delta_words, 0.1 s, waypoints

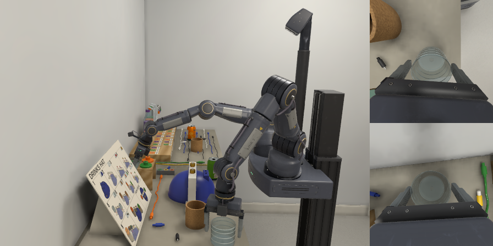R -263 594 1625, -41 91 2, 5 -1 100, 103. L 142 598 987, 0 100 0, 95 0 -31, 103. Base. Camera 648, 0 22 98, 100 -2 0

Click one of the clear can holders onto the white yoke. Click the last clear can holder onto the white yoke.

R up 1 near 1 tipaway 0 close 40 L right 0 cw 1 close 40 B500500500
